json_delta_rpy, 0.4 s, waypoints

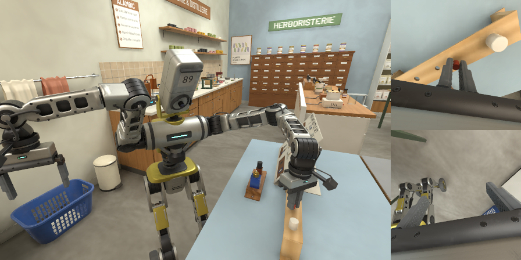R 306 -460 253, 0 0 -100, 0 -100 0, 110. L 521 260 105, 0 0 -100, -4 -100 0, 13. Base. Camera 854 -219 563, -87 35 -35, 38 92 -3

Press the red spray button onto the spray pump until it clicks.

{"right": {"position": {"x": -0.3, "y": 0.0, "z": 0.1}}, "left": {"position": {"x": -40.0, "y": 3.3, "z": 20.8}, "rotation": {"roll": 0.0, "pitch": -0.1, "yaw": 37.0}, "grip": 0.06}, "base": {"forward": -0.3, "left": 0.0, "turn_left": 0.0}}
